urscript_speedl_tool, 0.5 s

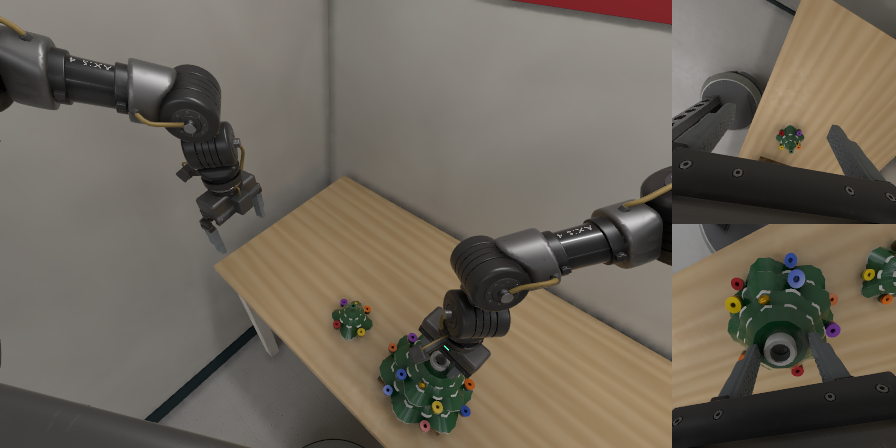R 211 625 199, 0 100 0, -62 0 78, 58. L -206 477 421, 0 100 0, 52 0 85, 110. Base. Camera 814, 0 74 67, 100 0 0

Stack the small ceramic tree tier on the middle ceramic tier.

speedl(in_tool([0.008, 0.037, -0.083, 0.00, 0.00, 0.00]), a=5) # right
rq_move(120) # right
speedl(in_tool([0.000, 0.000, 0.000, 0.00, 0.00, 0.00]), a=5) # left
rq_move(0) # left
set_base([0.000, 0.000, 0.000])
